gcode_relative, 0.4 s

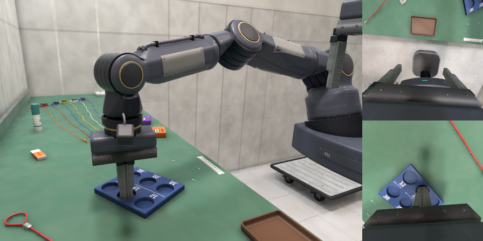R 690 -119 16, 0 0 -100, 100 -8 0, 0. L 366 91 232, 0 0 -100, 0 -100 0, 110. Camera 774 302 274, -41 -87 -26, -91 42 1

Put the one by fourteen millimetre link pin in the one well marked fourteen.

T1 G91 G1 X0.6 Y-0.5 Z0.2 A0.0 B0.0 C0.0 S8.0
